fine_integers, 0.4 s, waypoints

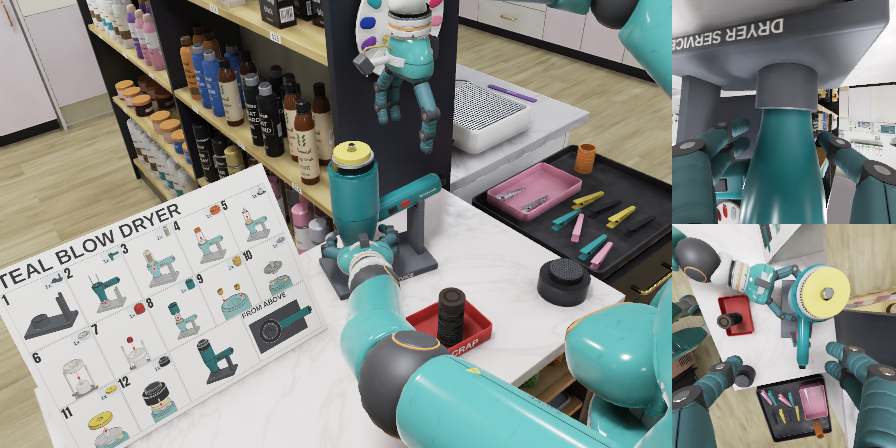R 484 -334 312, 3 0 -100, 79 -61 2, 91, tips 0 -55 145, 12 53 146, -12 53 146. L 570 -313 85, 50 -80 -34, 85 53 1, 74, tips 0 46 145, 12 -45 147, -12 -45 147. Base. Camera 197 410 735, 40 -69 -60, -89 -45 -8
48423,-33438,31190,28084,13840,360,9082,0,-5470,14528,1152,5325,14634,-1152,5319,14619,57006,-31288,8464,9634,17283,-6677,7426,0,4631,14502,1151,-4471,14669,-1151,-4539,14712,0,0,0

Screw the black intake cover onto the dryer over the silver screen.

35951,-36659,21195,27238,15523,263,9070,0,-5475,14506,1151,5379,14628,-1152,5334,14602,57079,-31234,8460,9627,17287,-6672,7452,0,4655,14501,1152,-4509,14670,-1151,-4501,14712,-13,-2,1
